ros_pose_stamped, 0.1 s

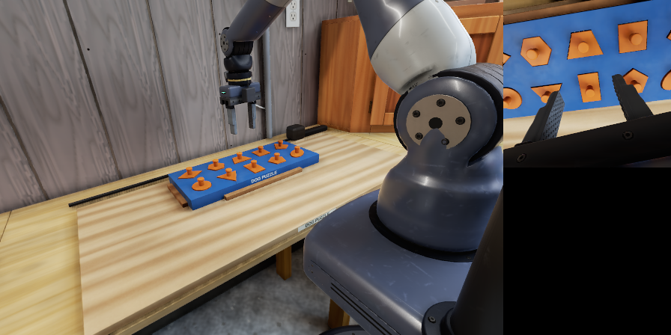R 560 29 162, 0 0 -100, 16 -99 0, 60. Base. Camera -75 392 372, 78 -47 -42, -54 -84 -6
pose: {position: {x: 0.5602, y: 0.0287, z: 0.1622}, orientation: {x: -0.997, y: -0.080, z: 0.000, w: 0.002}}
gripper: {position: 0.0597}
base: {forward: 0.0000, left: 0.0000, turn_left: 0.000}

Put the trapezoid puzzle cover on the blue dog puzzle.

pose: {position: {x: 0.5417, y: 0.0275, z: 0.1791}, orientation: {x: -0.997, y: -0.079, z: 0.001, w: 0.002}}
base: {forward: 0.0002, left: -0.0001, turn_left: 0.000}
